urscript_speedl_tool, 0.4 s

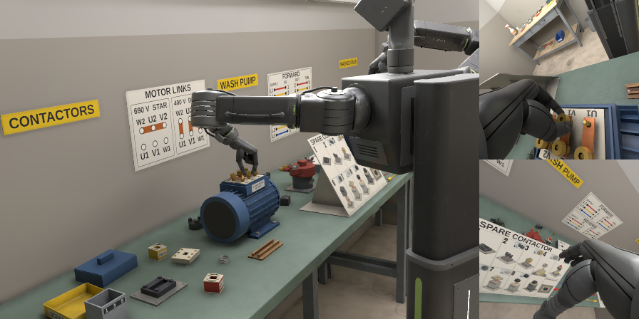R 467 167 1652, 0 100 0, -50 0 86, 81, tips 13 -10 103, 18 89 104, 3 90 105, -11 90 102, -24 88 86. L 2 400 1489, -1 100 1, -100 -1 -10, 4, tips 15 -28 104, 13 -52 105, 6 -38 53, -8 -35 48, -18 -35 43. Base. Camera 599, -2 23 97, 100 7 0

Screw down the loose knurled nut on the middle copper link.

speedl(in_tool([0.001, -0.001, 0.000, 0.00, 0.00, 0.00]), a=5) # right
rq_move(0) # right
set_thumb([0.000, 0.000, 0.000]) # right
set_index([0.000, 0.000, 0.000]) # right
set_middle([0.000, 0.000, 0.000]) # right
set_ring([0.000, 0.000, 0.000]) # right
set_little([0.000, 0.000, 0.000]) # right
speedl(in_tool([0.000, -0.002, 0.000, 0.00, 0.00, 0.05]), a=5) # left
rq_move(255) # left
set_thumb([0.000, 0.000, 0.000]) # left
set_index([0.000, 0.000, 0.000]) # left
set_middle([0.000, 0.000, 0.000]) # left
set_ring([0.000, 0.000, 0.000]) # left
set_little([0.000, 0.000, 0.000]) # left
set_base([0.000, 0.000, 0.000])
